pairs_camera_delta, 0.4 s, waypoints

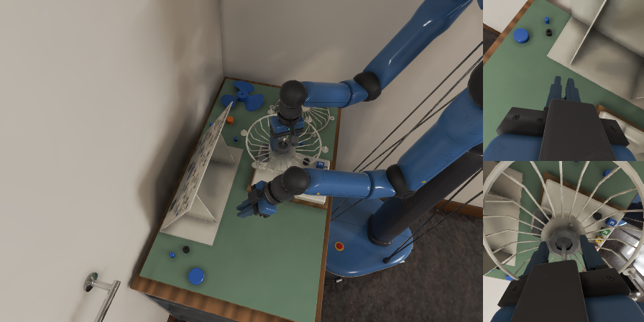R 141 -58 1000, 0 57 82, 96 -23 16, 62. L 3 159 933, -64 48 60, -8 -82 56, 12. Base. Camera 1806, 0 -57 -82

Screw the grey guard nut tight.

R: position x=+0 y=+1 z=+1 rotation rx=+0.1 ry=-28.5 rz=-41.5 | L: position x=+0 y=+0 z=+0
